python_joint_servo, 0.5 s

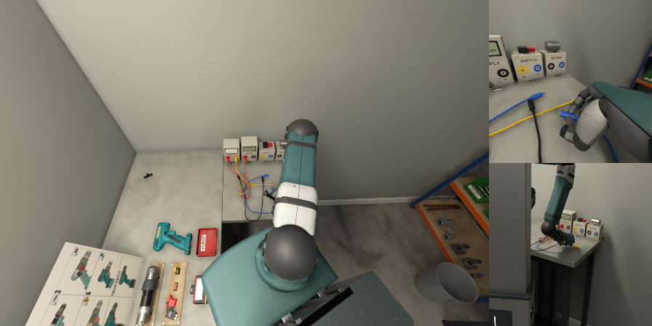R joints 41 81 122 -75 50, 396 -245 14, 60 9 -80, 20 -98 4, 0, tips 18 35 106, 19 56 108, 7 45 63. Torso joints 886. Base. Camera 6 138 950, 53 -28 -80, -47 -88 0
arm.servo_j([0.717, 1.409, 2.135, -1.313, 0.869])
arm.gripper.move(0.000)
arm.move_thumb(0.018, 0.035, 0.106)
arm.move_index(0.019, 0.056, 0.108)
arm.move_middle(0.007, 0.045, 0.063)
torso.move(0.886)
base.move(0.000, 0.000, 0.000)

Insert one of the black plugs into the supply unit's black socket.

arm.servo_j([0.735, 1.495, 2.147, -1.412, 0.869])
arm.move_thumb(0.018, 0.042, 0.102)
arm.move_index(0.020, 0.047, 0.104)
arm.move_middle(0.007, 0.044, 0.063)
